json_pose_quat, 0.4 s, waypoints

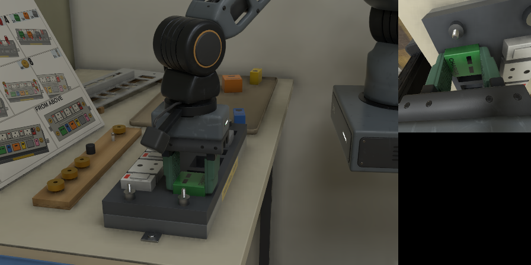R 434 419 57, 0 0 -100, 99 -13 0, 44. Base. Camera 345 1098 381, 11 -93 -35, -99 -11 -1
{"arm": {"position": [0.434, 0.419, 0.057], "rotation": [0.002, -0.751, -0.660, 0.001], "gripper": 0.044}, "base": [0.000, 0.000, 0.000]}

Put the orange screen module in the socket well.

{"arm": {"position": [0.434, 0.418, 0.058], "rotation": [0.001, -0.752, -0.660, 0.003], "gripper": 0.056}}
